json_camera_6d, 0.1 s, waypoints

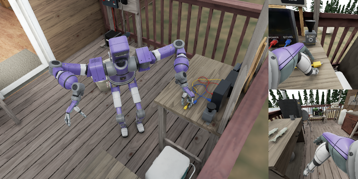R -387 209 1384, 38 89 23, -84 44 -31, 96, tips 15 -12 123, 21 106 124, 4 106 125, -13 107 122. L 394 117 1549, -22 94 27, -85 -32 42, 21, tips 15 -22 125, 15 -72 125, 6 -44 74, -10 -40 66. Base. Camera 1256, -10 -69 -72
{"right": {"position": [-0.387, 0.209, 1.384], "rotation": [0.381, 0.075, -0.921, -0.841, 0.441, -0.312], "gripper": 0.096, "thumb": [0.015, -0.012, 0.123], "index": [0.021, 0.106, 0.124], "middle": [0.004, 0.106, 0.125], "ring": [-0.013, 0.107, 0.122]}, "left": {"position": [0.394, 0.117, 1.549], "rotation": [-0.483, 0.137, -0.865, -0.849, -0.316, 0.424], "gripper": 0.021, "thumb": [0.015, -0.022, 0.125], "index": [0.015, -0.072, 0.125], "middle": [0.006, -0.044, 0.074], "ring": [-0.010, -0.040, 0.066]}, "base": [0.000, 0.000, 0.000]}

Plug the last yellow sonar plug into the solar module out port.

{"right": {"position": [-0.387, 0.209, 1.383], "rotation": [0.392, 0.079, -0.917, -0.836, 0.447, -0.319], "gripper": 0.096, "thumb": [0.015, -0.012, 0.123], "index": [0.021, 0.106, 0.124], "middle": [0.004, 0.106, 0.125], "ring": [-0.013, 0.107, 0.122]}, "left": {"position": [0.393, 0.125, 1.553], "rotation": [-0.479, 0.138, -0.867, -0.851, -0.313, 0.421], "gripper": 0.020, "thumb": [0.014, -0.023, 0.124], "index": [0.015, -0.072, 0.125], "middle": [0.006, -0.044, 0.074], "ring": [-0.010, -0.041, 0.065]}, "base": [0.000, 0.000, 0.000]}
